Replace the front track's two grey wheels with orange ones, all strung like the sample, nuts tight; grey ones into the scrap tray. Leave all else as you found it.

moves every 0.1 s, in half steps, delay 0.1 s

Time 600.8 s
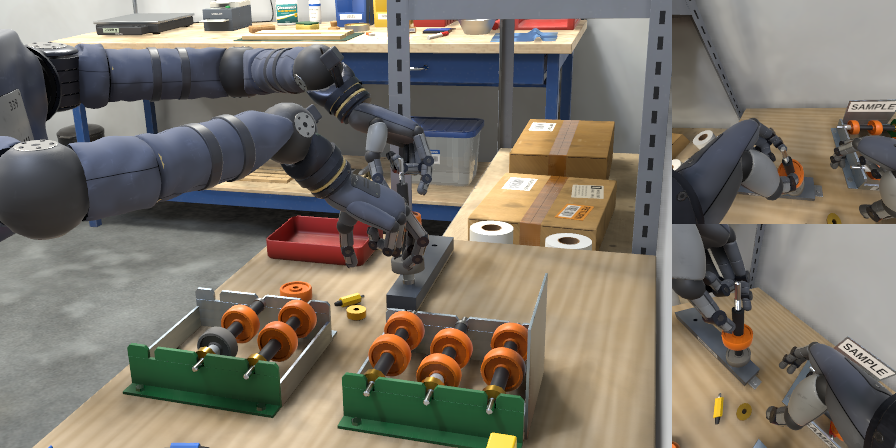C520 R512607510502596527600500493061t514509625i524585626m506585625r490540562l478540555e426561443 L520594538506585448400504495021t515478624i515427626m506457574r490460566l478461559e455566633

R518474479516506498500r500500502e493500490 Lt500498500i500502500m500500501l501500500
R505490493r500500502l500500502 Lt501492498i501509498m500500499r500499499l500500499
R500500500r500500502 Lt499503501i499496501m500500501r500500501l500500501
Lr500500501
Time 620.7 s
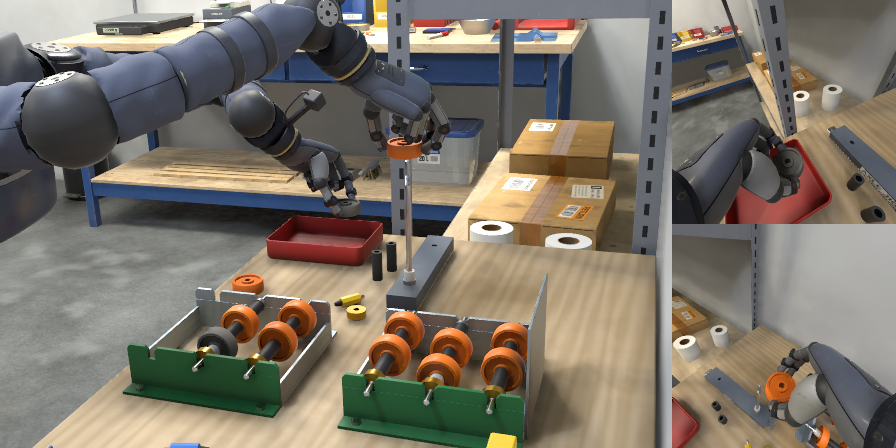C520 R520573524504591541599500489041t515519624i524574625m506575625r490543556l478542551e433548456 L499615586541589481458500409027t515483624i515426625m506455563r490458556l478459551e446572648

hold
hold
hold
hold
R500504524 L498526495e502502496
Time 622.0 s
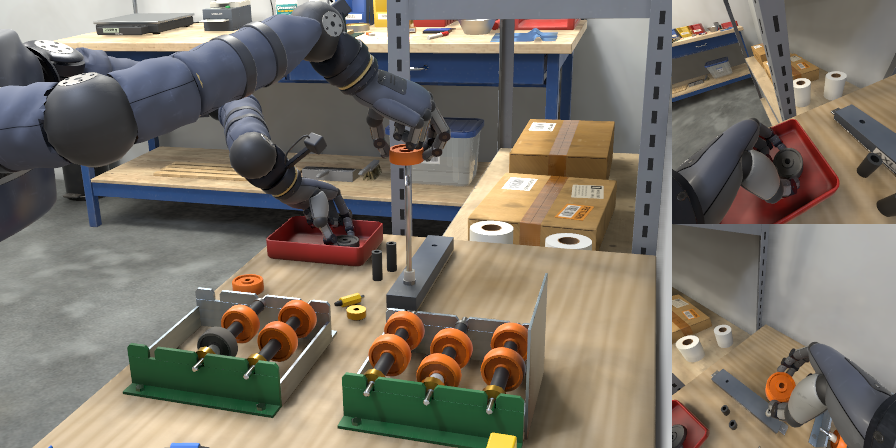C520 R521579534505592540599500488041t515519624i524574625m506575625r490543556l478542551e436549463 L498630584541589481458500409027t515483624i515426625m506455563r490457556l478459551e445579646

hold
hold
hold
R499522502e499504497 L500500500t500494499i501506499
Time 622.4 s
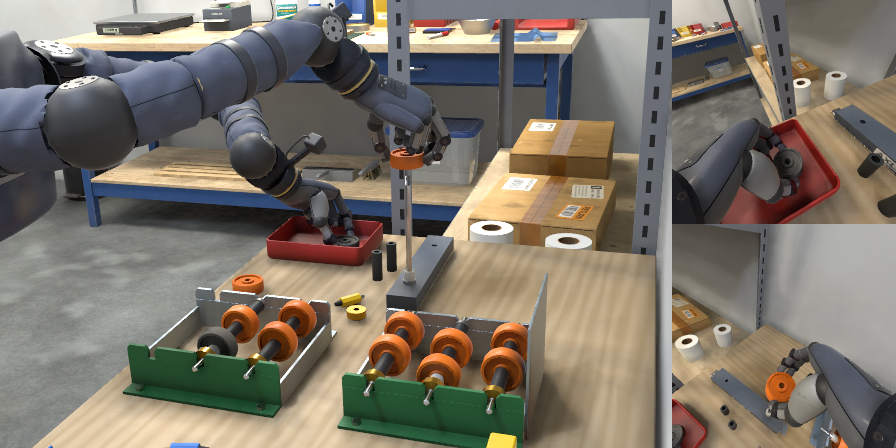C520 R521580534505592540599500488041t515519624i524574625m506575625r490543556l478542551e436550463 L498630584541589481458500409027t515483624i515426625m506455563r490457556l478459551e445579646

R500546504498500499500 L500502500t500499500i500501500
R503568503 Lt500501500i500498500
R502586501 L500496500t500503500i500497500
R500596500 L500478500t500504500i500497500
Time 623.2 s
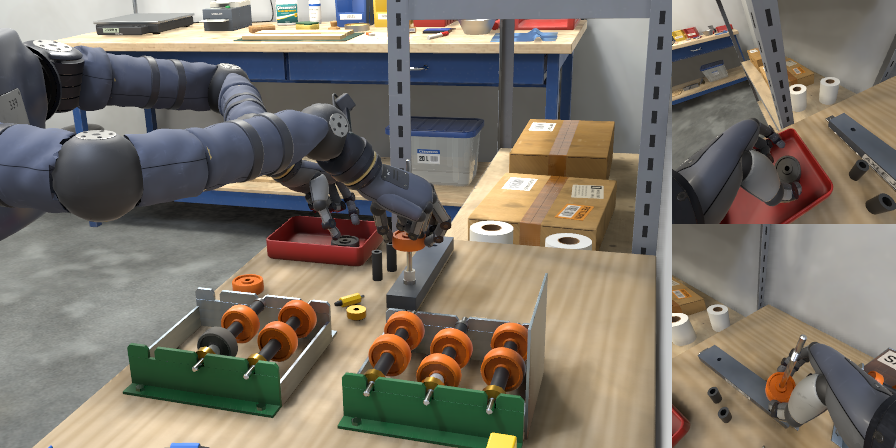C520 R521612534505592539599500488041t515519624i524574625m506575625r490543556l478542551e436564462 L499622583539589479452500412039t514490624i515417625m506456568r490459560l479461553e445575647

R500534500 L530484476500542500500m500500505r500501503l500500502e491478520
R500514500 L533490475498546499500l501500502e489480521
L531492474498548499500m500500502r500500502
L531490474500548500500r500500502l501500502
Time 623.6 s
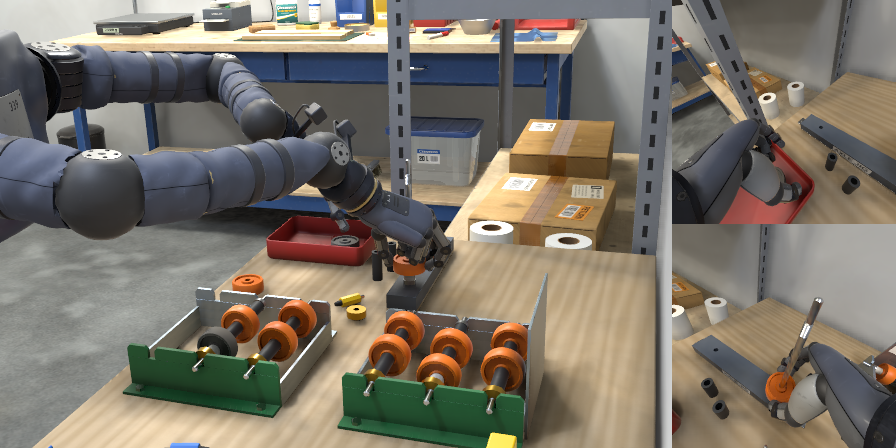C520 R522619534505592539599499488041t515519624i524574625m506575625r490543556l478542551e436569463 L505618577530589467426500432039t514490624i515416625m506456574r490460564l479461557e444571651

L533490475500546500500l500500502
L534492473498546499500r500499501
L532492472498546499500r500499501l500500501
L527492479500536500500e503488499
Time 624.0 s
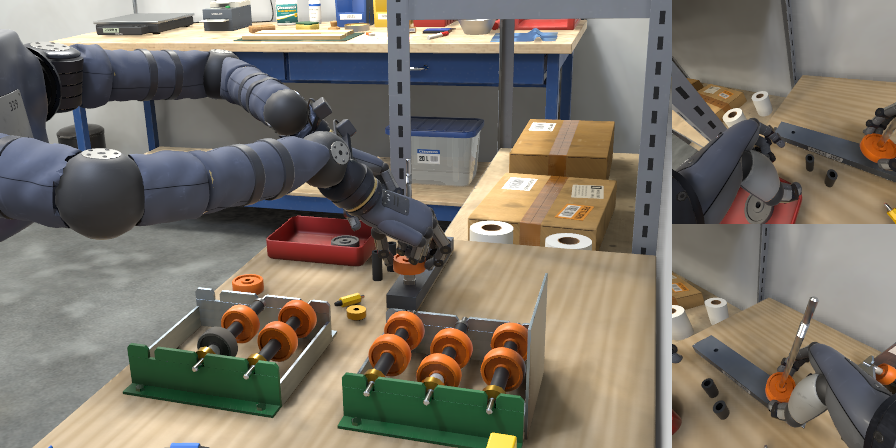C520 R522619534505592539599499488041t515519624i524574625m506575625r490543556l478542551e436569463 L512616571517589458407500463039t514490624i515416625m506456574r490460565l479461559e442569653

L520494485500526500500e503490499
L508498491498514499500e503492497
Le500498500
L499498502
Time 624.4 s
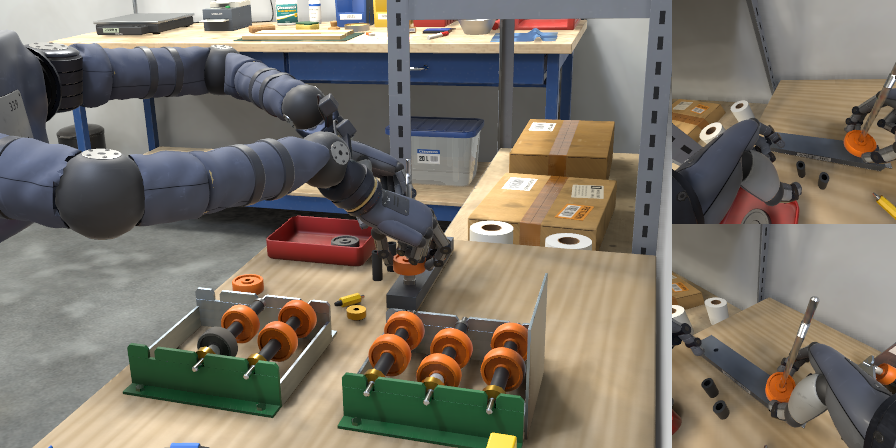C520 R522619534505592539599499488041t515519624i524574625m506575625r490543556l478542551e436569463 L515615568510589456402500479039t514490624i515416625m506456574r490460566l479461559e443567653

L499500502
hold
hold
R500502500t500506500i499497500m501498500 L502524486t500495500i500505500
Rt500499500i500499500m500499500 L506546472
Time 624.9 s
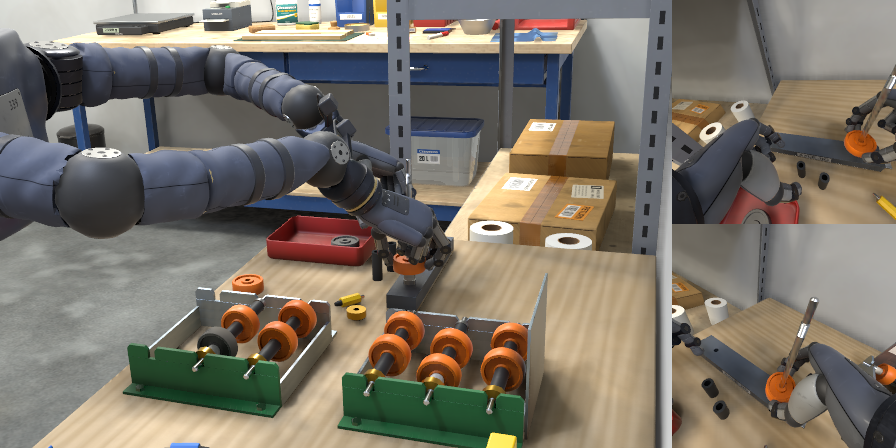C520 R522619534505592539599499488041t515519624i524574625m506575625r490543556l478542551e436569463 L515615568510589456402500478039t514490624i515416625m506456574r490460566l479461559e443567653

Rt500499500i500501500m500501500 L505548474i500505500
R500500496t500498500i500503500m499503500 L502538486t500496500i500505500
R496496474t500497500i500504500m500505500 L500522496i500505500
R489490449t500493500i500509500m500508500r500499502l500499501 Lt500496500i500505500
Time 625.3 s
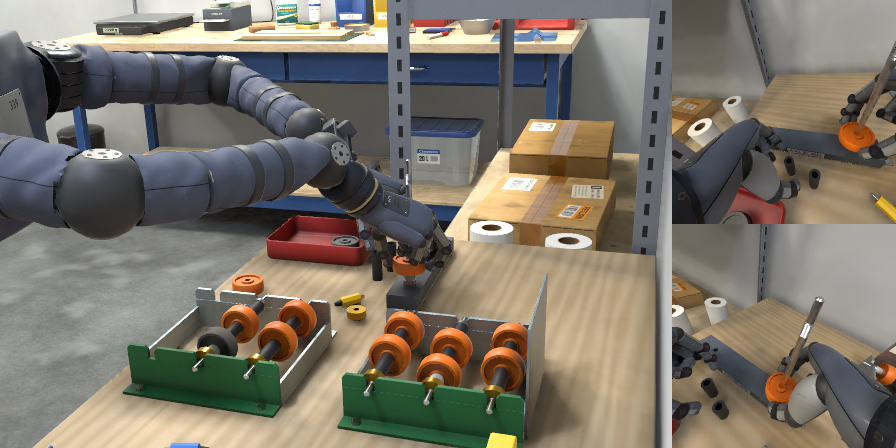C520 R522619534505592539599499488045t515516624i524576626m506577625r490543556l478542551e435569462 L516625564510589456402500478030t514485624i515423626m506456574r490460566l479461559e445572648

R476490435t500487500i500514500m500513500r500497503l501498505 L499500497t501496500i500506500
R458492436500496500500m500510500r500498506l500499503e467488431 L499500497t501496500i500506500
R424500458500492500500l501498503 Lt500496500i500506500
R395506487502488501500r500500503l501498503 Lt500496500i500506500
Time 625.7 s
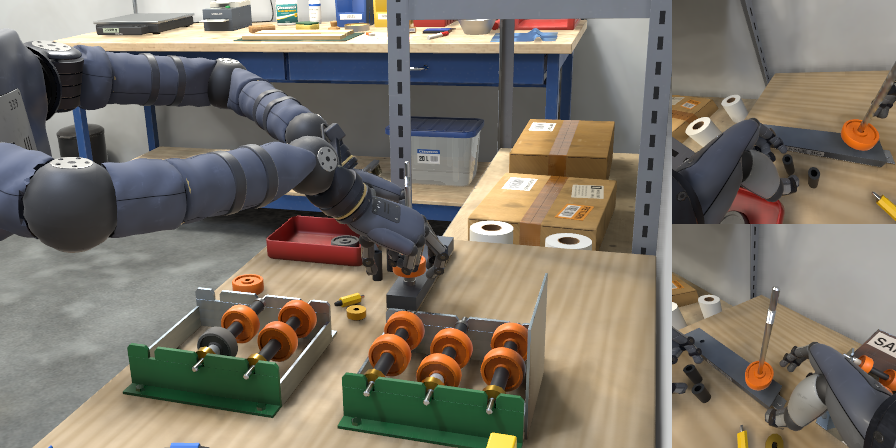C520 R516618521505592539599499489070t515505624i524590626m506590625r490540560l478540555e430568450 L517626563510589456402500478022t515480624i515429626m506456574r490460566l479461559e445573648

R381510511501486503500r500500502 Lt500496500i500506500
R382510529501486503500r500500502e466506459 Lt500495500i500506500
R389512545502486501500r500500502l500500502e476508474 Lt500495500i501506500
R393512556502486501500r500500502e489512491 Lt500495500i501506500
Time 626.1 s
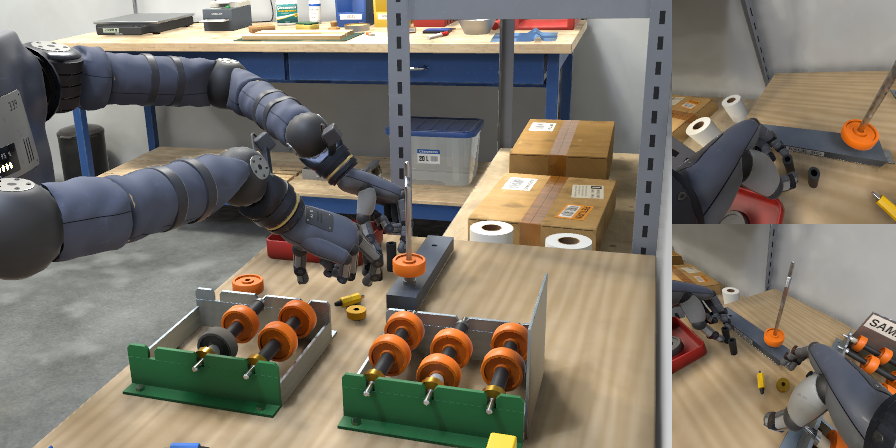C520 R492619522501592540600499499074t515502624i524591626m506591625r490540564l479538557e420569437 L516626563510589456402500478014t515475624i515437626m506456574r490460566l479461559e445573648

R397510566501486503500 Lt500495500i501506500
R406508570499486502500l500501501 Lt500495500i500506500
R427506562500488500500 Lt500497500i500505500
R451506548502492501500 Lt500496499i501506498
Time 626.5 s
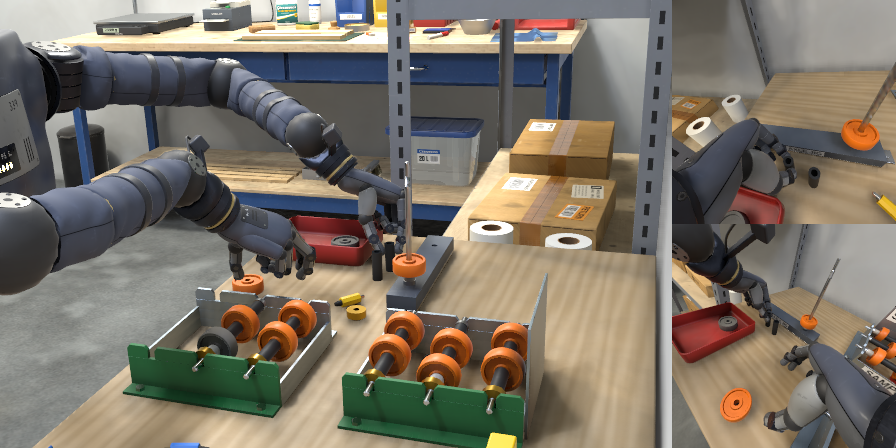C520 R469621536497591540600499509074t515502624i524591626m506591625r490540566l478539559e420573437 L516626563510589456402500478006t515470625i516442626m506456574r490460566l479461559e445573648

R475502526 Lt501491497i502510496m500500497r500500497l500499498
R492500508 L500496500t501487496i502512495l501500497
L500478500m500500497r500500497l501499497
R500500500 L499454497m500500497r500500497l501499498
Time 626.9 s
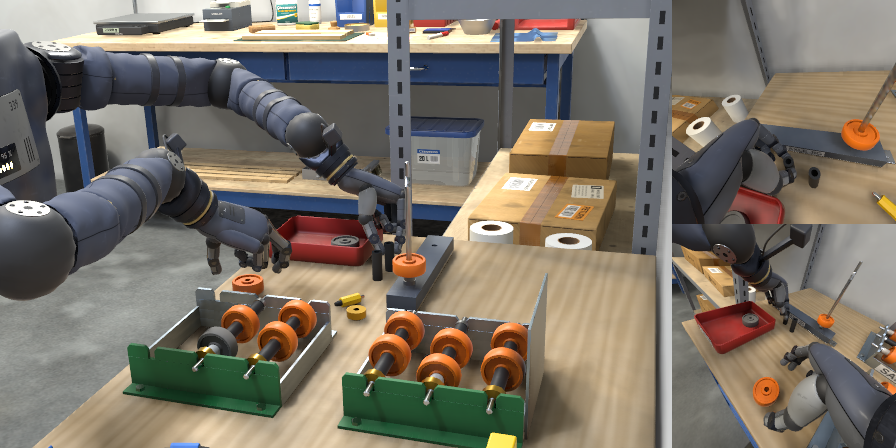C520 R462622542495591541599500512074t515502624i524591626m506591625r490540566l478539560e422575440 L516625564510589456402500478004t515469624i516444626m506456572r490460564l479461557e445573648

L502428490502502501500m500500497r500500497l500500498e508464497
L504408480502506501500t501489497m500500497r500500497l500500498e513454490
L507398464500508500500e517456481
Re500500500 L509394454500510500500m500500497r500499497l500499498e523456467
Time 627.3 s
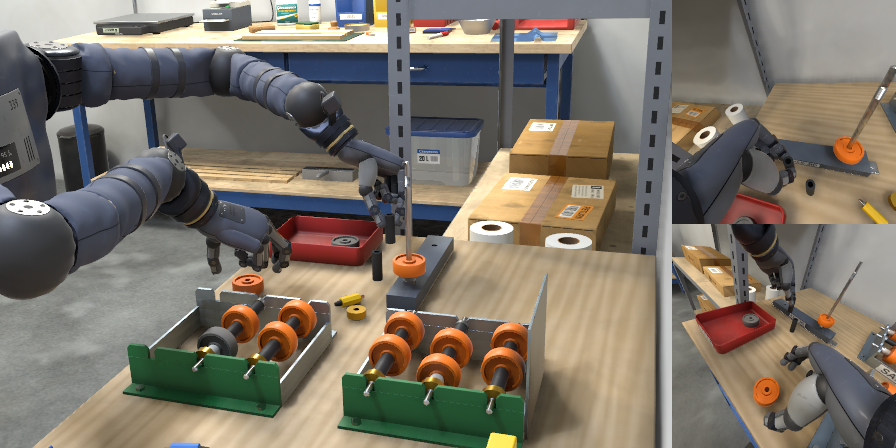C520 R462622542495591541599500512074t515502624i524591626m506591625r490540566l478539560e422575440 L517611561509589456402500480004t515469624i516444626m506456568r490460560l479460554e447566648

Re500502500 L511392450500510500500e526452461
L512394448500510500500m500500497l500499498e523452458
Re503490499 L512394448500512500500m500500497r499499498e523452453
L508396451500512500500e519456452
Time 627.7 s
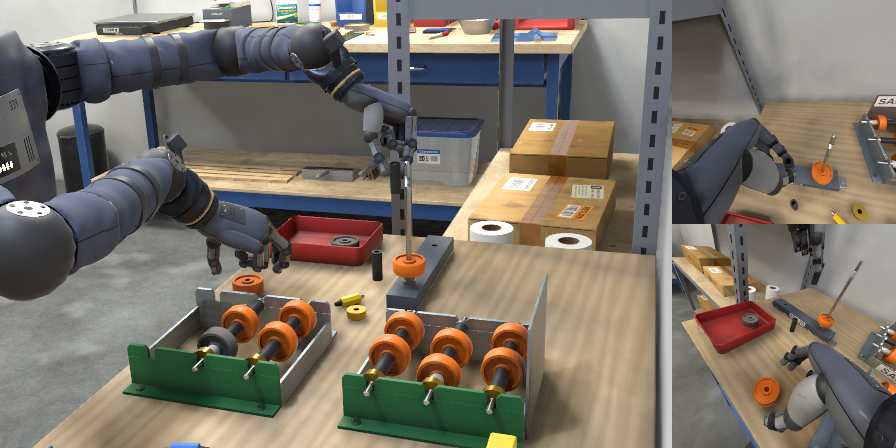C520 R462622542495591541599500512074t515502624i524591626m506591625r490540566l478539560e422576440 L519587551505589455401500488004t515469624i516444626m506456565r491459558l479459552e452556639

L506414461500508500500e514462458
L506440472500506500500m500499499r500498499l500499499e511472465
L505470485e503482484
L502492496e499492497
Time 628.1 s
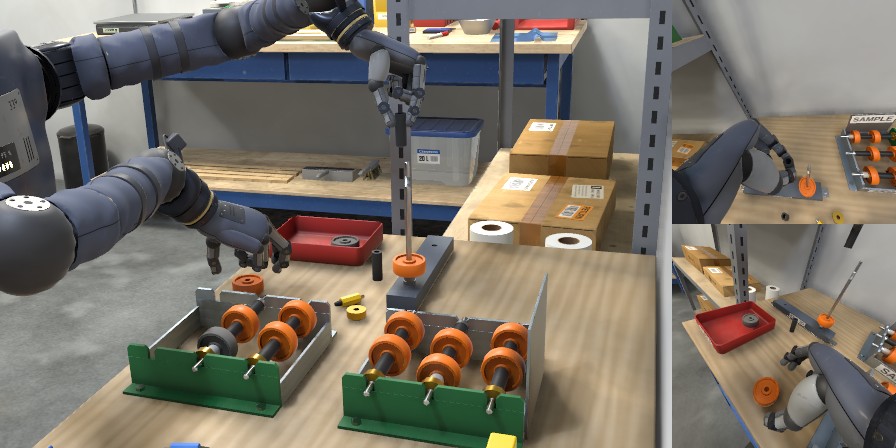C520 R462622542495591541599500512074t515502624i524591626m506591625r490540566l478539560e422574440 L521568542502590455400500495004t515469624i516444626m506456563r490458556l478458551e456547630

Le500500500
hold
L500500500
hold
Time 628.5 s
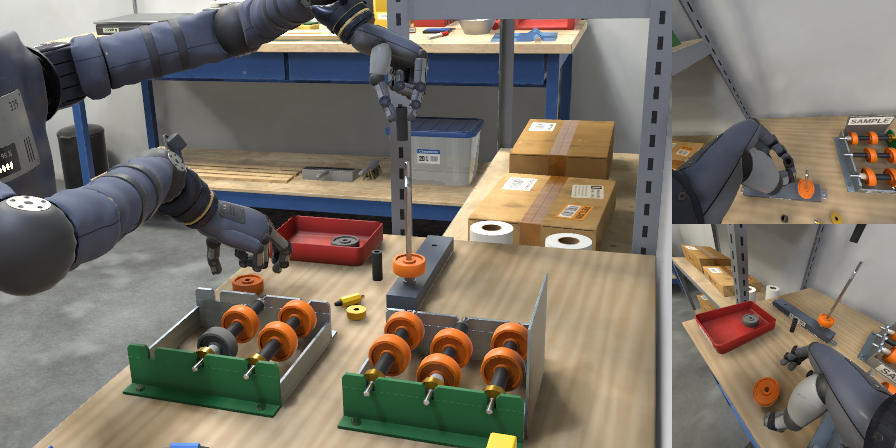C520 R462622542495591541599500512074t515502624i524591626m506591625r490540566l478539560e422574440 L521567541502589455400500495005t515469624i516444626m506455563r490457556l478458551e456546629

hold
L501504477502500496500
L504510456502500495500
L503518458504500495500
L502520470
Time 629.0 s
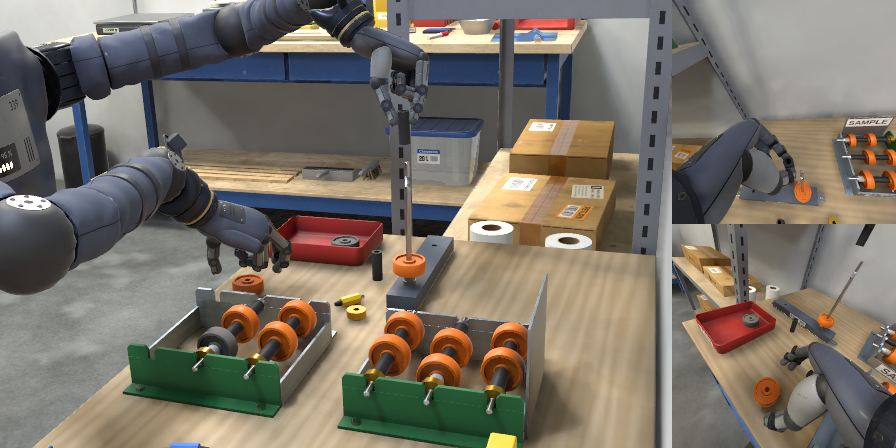C520 R462622542495591541599500512074t515502624i524591626m506591625r490540566l478539560e422574440 L522569535504590456400502495005t515469624i516444626m506455563r490457556l478458551e457547624

L501518487501500498500
L500516500
L499516502
L500514500
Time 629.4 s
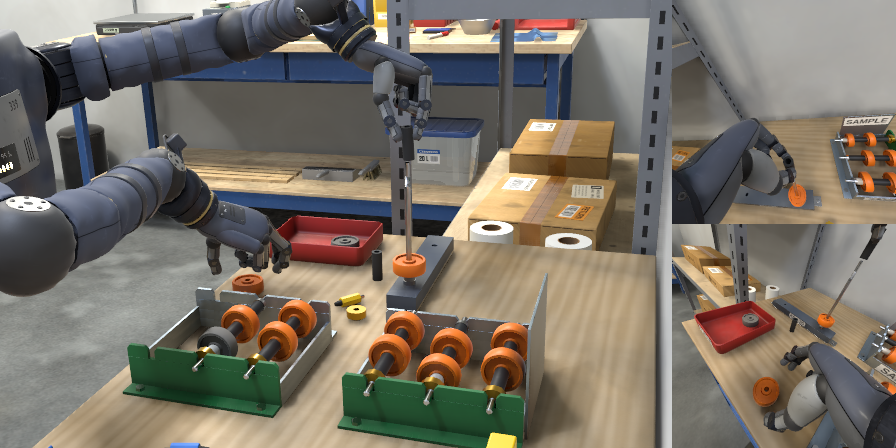C520 R462622542495591541599500512074t515502624i524591626m506591625r490540566l478539560e422574440 L522573533505590457400503495005t515469624i516444626m506455563r490457556l478458551e458548623

L500508500
hold
hold
L498500499
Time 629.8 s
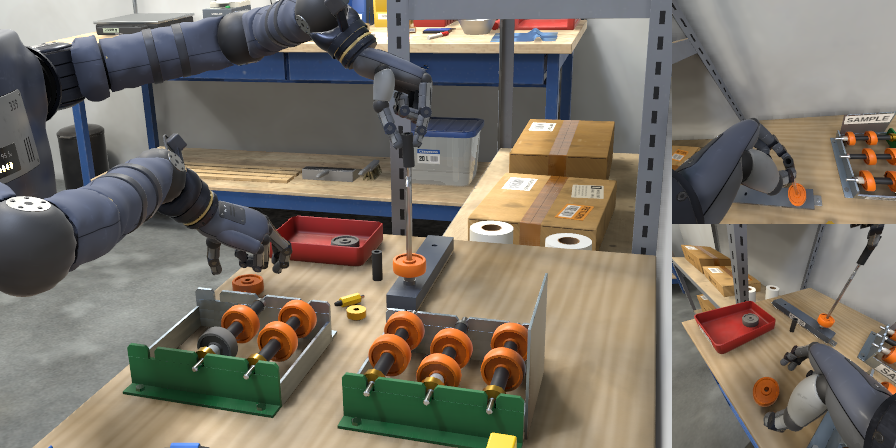C520 R462622542495591541599500512074t515502624i524591626m506591625r490540566l478539560e422574440 L522575533505590457400503495005t515469624i516444626m506455563r490457556l478458551e458549623

hold
L500510504497500501500
L503524514493500501500
L503546519493500501500
L500568511
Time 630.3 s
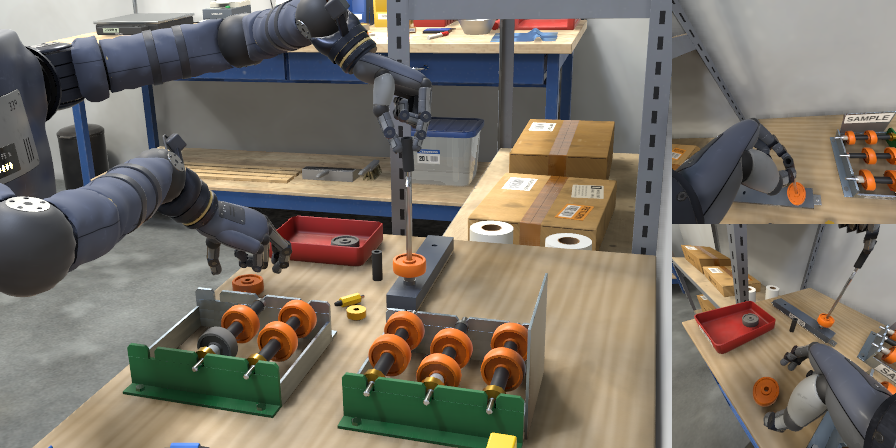C520 R462622542495591541599500512074t515502624i524591626m506591625r490540566l478539560e422574440 L522577534505589455400503495005t515469624i516444626m506455563r490457556l478458551e458551625

L501582503e500536509
L499588497e500532504
L499586497
L500580500
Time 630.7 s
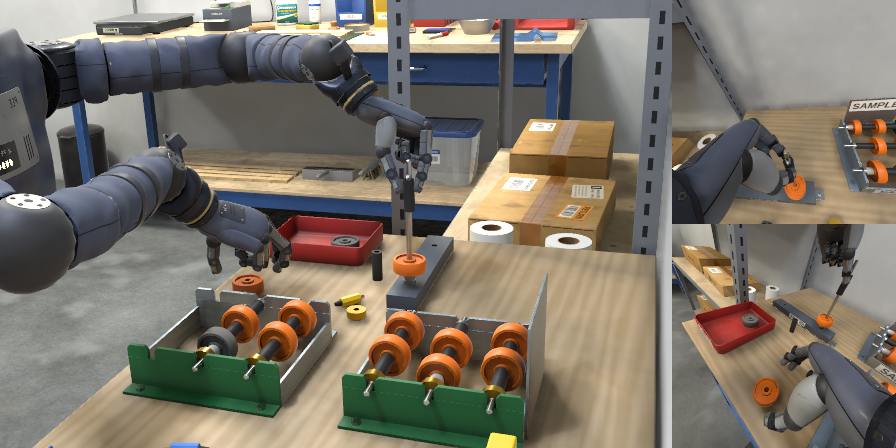C520 R462622542495591541599500512074t515502624i524591626m506591625r490540566l478539560e422574440 L522594535504589454400502495005t515469624i516444626m506455563r490457556l478458551e457559628

L501564503
L499544502
L500520500
L498506499
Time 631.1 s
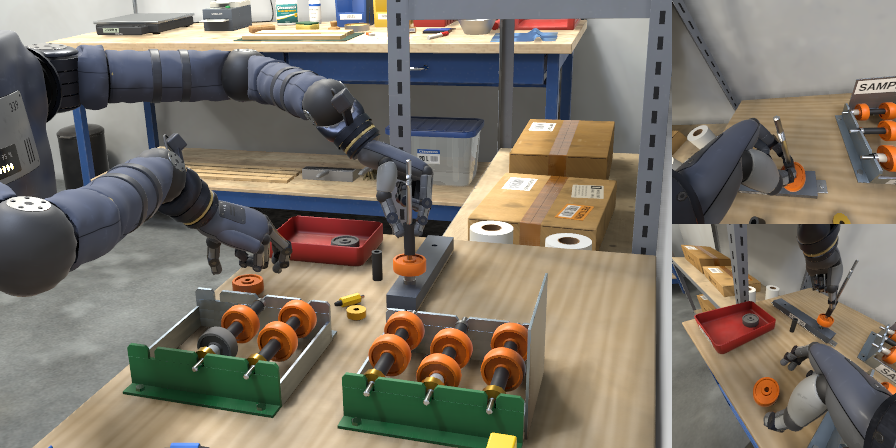C520 R462622542495591541599500512074t515502624i524591626m506591625r490540566l478539560e422574440 L522609535504589454400502495005t515469624i516444626m506455563r490457556l478458551e457567628

hold
L500500500
hold
hold
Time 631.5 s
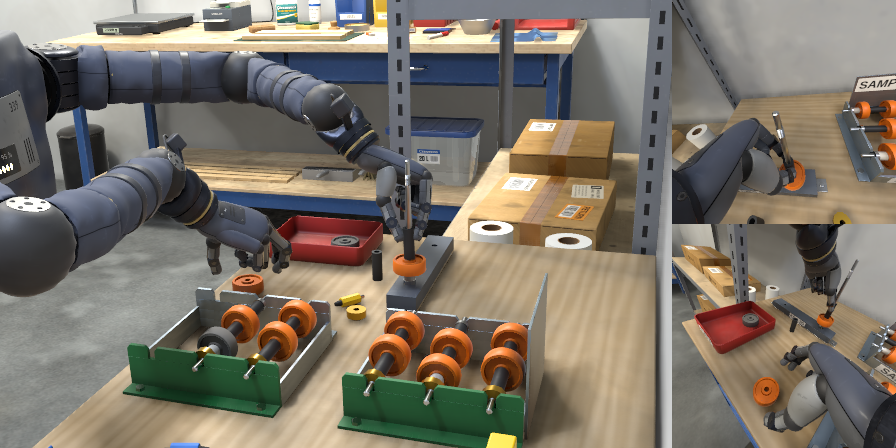C520 R462622542495591541599500512074t515502624i524591626m506591625r490540566l478539560e422574440 L522610535504589454400502495005t515469624i516444626m506455563r490457556l478458551e457567628

R497520516t500504500i500497500m500496500 L500500500t501491498i502508497
R493538530497498501500t500505500i500496500m500495500 Lt500497499i500503499
R495542526t500505500i500496500m500495500 Lt500501500i500499500
R498534514t500505500i500496500m500495500 L500500504t500502500i499498500
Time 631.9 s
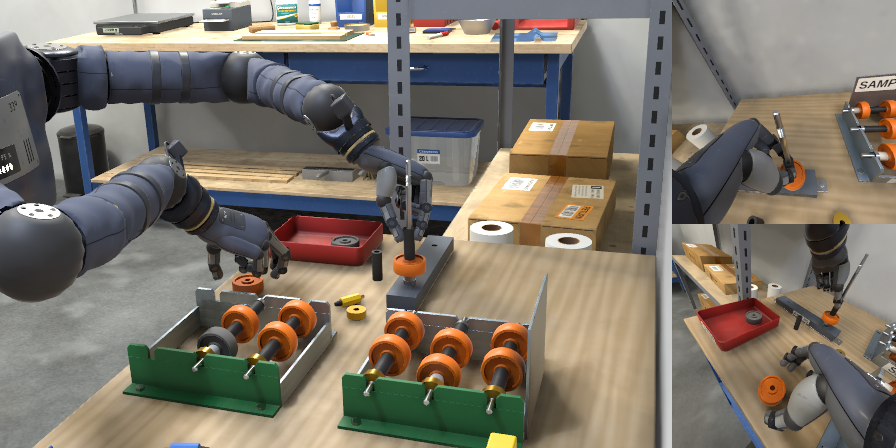C520 R461627545494591540599500513068t515505624i524588626m506588625r490540566l478539560e424578443 L522610535504589454400502495005t515469624i516444626m506455563r490457556l478458551e457567628

R498520505t500505500i500496500m500495500 L497494527t500503500i500497500
Rt500504500i500496500m500495500 L490492557499502502500t500504500i499496500e479492552
Rt500504500i500496500m500495500 L475506583499510502500t500511500i499486500m500501505r500502504l500502503e466494577
Rt500504500i500495500m500495500 L457526593501520503500t500511500i499484500m500501504l500501503e454500591
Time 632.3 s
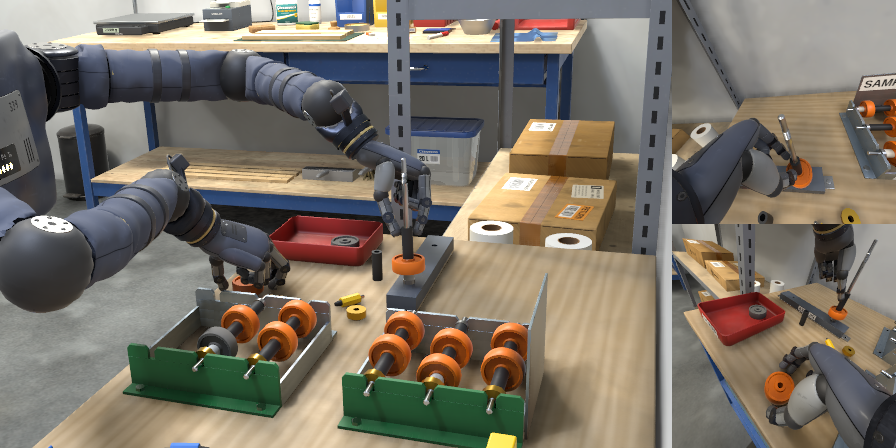C520 R461631547495591540599500513057t515511624i524583626m506583625r490540566l478539560e424581445 L521609541504589454400502496011t515473625i516441626m506455562r490457556l478458551e455566633

Rt500504500i500495500m500495500 L453532582501522503500t500506500m500501507r500502507l501502505
Rt500504500i500495500 L463526560501518503500m500500504r500500504l501501503
Rt500504500i500495500m500496500 L478516530m500500506r500500504
Rt500504500i500494500m500496501 L492506508500504500500l500500502
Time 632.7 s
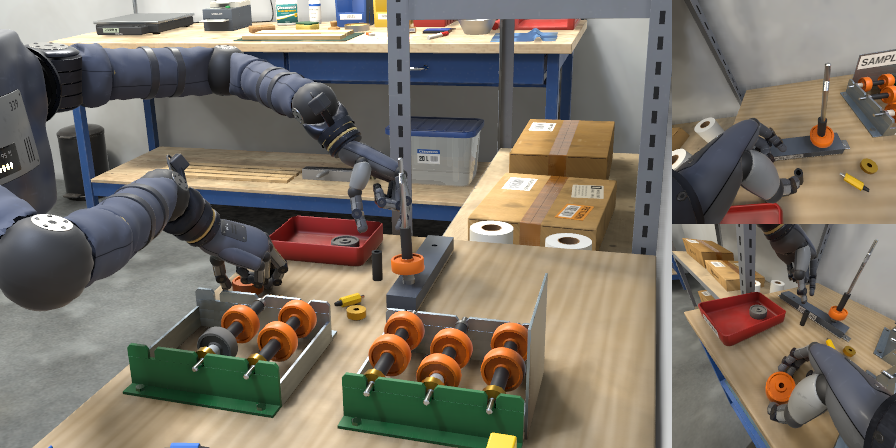C520 R461631548495592540599500513047t515516624i524577626m506578625r490540566l478539560e424581445 L512615559496589454400501510027t515482625i515425626m506456570r490459562l479460556e445567651

Rt500499500i500494500m500496501 Lr500500502
R500498500i500500499m500495500 Lm500500501r500500502l500500502
R500482500m500494500 Lm500500501l500500502
R503458499t500502500i500498500m500499500 Lr500501501
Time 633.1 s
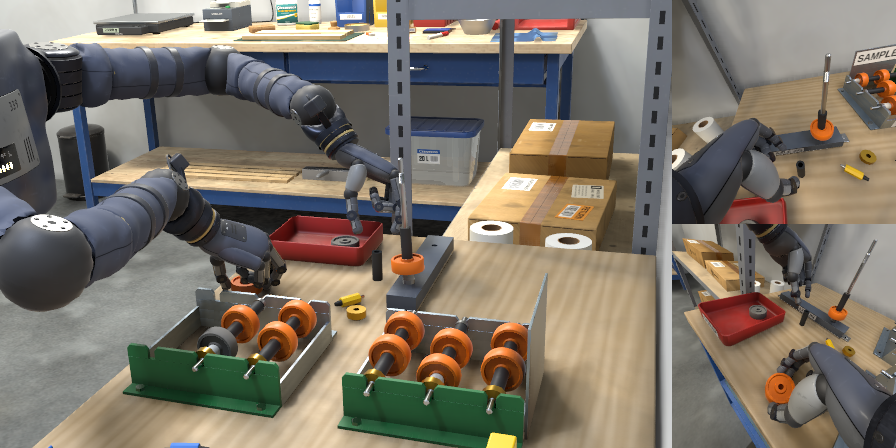C520 R461631547495592540599500513044t515515624i524573626m507574626r490540566l478539560e424581445 L511615560495589454401501512027t515482625i515424626m506456573r490459565l478460558e444567652

R518432493500504500500t500508499i499495500m500499499l501500499e511450496
R540418485500506500500t501512498i499493499m499497498r500500497l501500497 Ll501501501
R563420475500508500500t501514498i499493499m499494498
R582426468500508500500t501512499r500500497l501500497 L500500500
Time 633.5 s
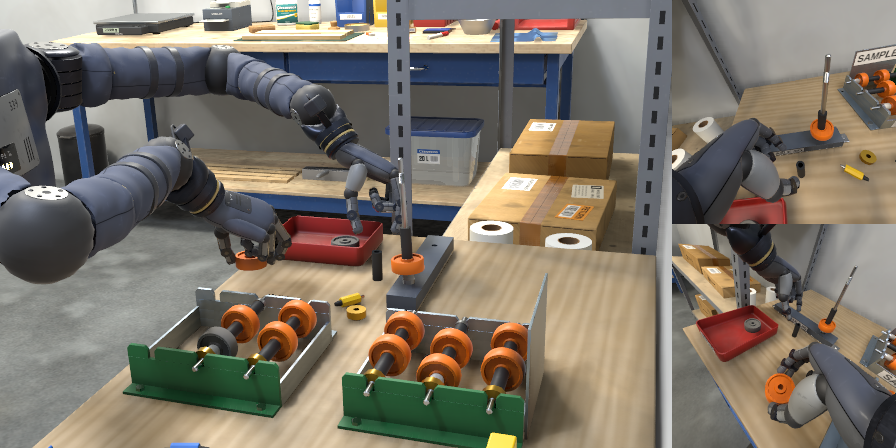C520 R465618546496592540599500511042t515516624i524573625m506574625r490540565l479539558e426572444 L511615560495589454401501512027t515482625i515424626m506456574r490460566l478461559e444567652

R590428465500510500500r500500497l501500498
R589428462500510500500l500500498e507454505
R588430464500510500500t501512498r500500497l500500498e509456508
R587430466501512498500e511462516 Le500500500
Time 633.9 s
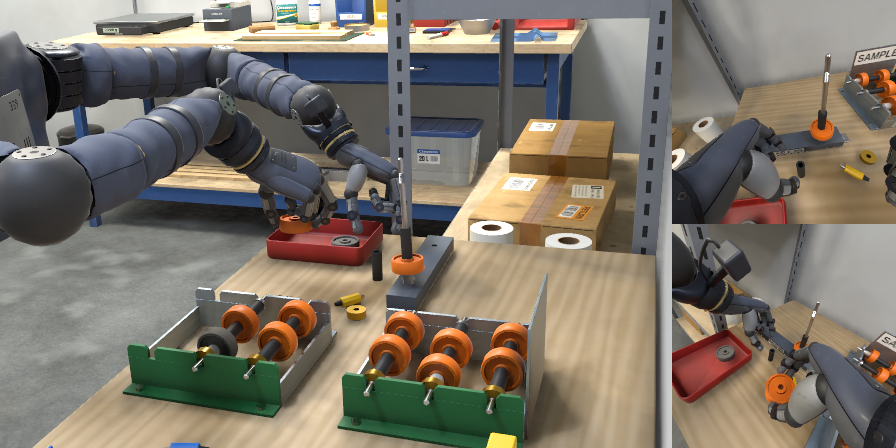C520 R484602538498592540600501503042t515516625i524572626m506573625r490540561l479539555e427562444 L511615560495589455401501512027t515482625i515424626m506456574r490460566l479461560e444567652

R588430464501512498500r500501497l500501498e513464521
R588430464500510500500
R588430464500510500500
R584432467501512498500r500501499l500501498
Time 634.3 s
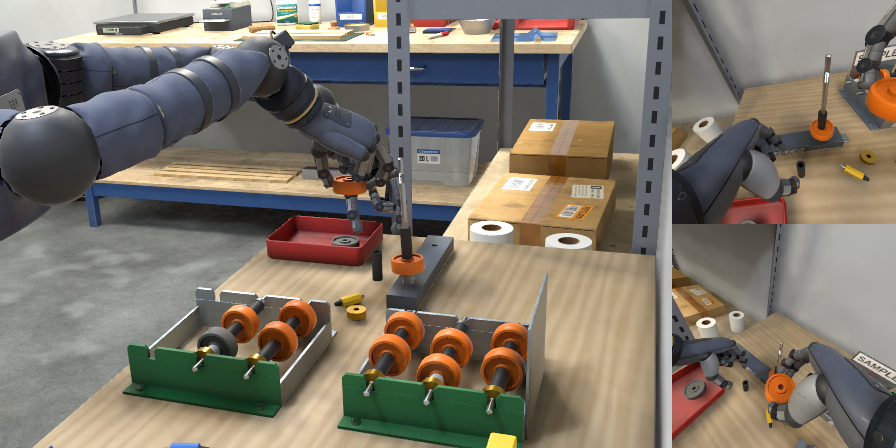C520 R504586531501591541600501495042t515516624i524572626m506573625r490540558l478540553e429553449 L511615560495589455401501511027t515482625i515424626m506456574r490460566l479461560e444567652

R569444471499510497500
R550460480498506499500
R526480490t500512499m500495499r499501499
R506494496501502498500
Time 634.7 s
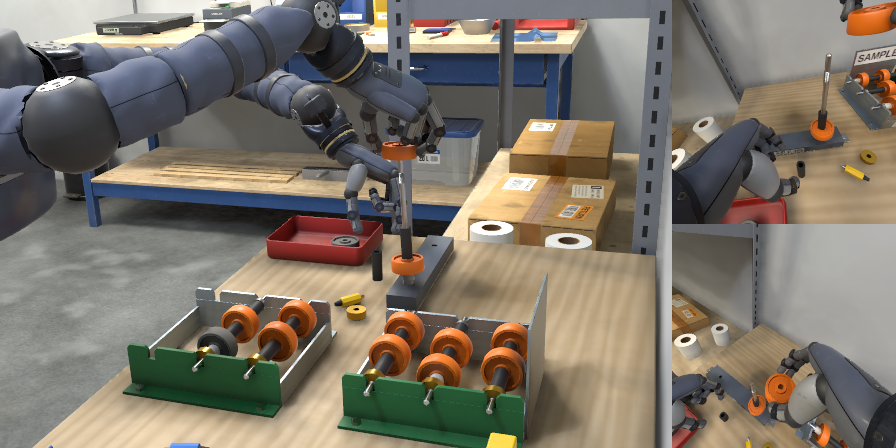C520 R520574525504591540599501489042t515516624i524572626m506573625r490541557l478541551e433548457 L511615560495589455401501511027t515482625i515424626m506456574r490460566l479461560e444567652

hold
hold
R500500500
hold
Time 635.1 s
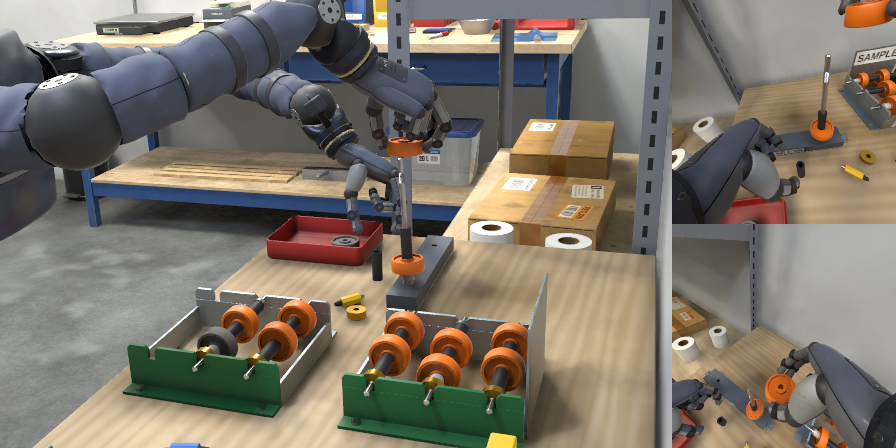C520 R521573524505591541599500488042t514516625i524572626m506573625r490542556l478541551e433548457 L511615560495589454401501512027t515482625i515424626m506456574r490460566l479461560e444567652

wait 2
R497500523497500497500
R495502546495500496500e510488526
R495504557493500495500e509484530
R495506552493502495500
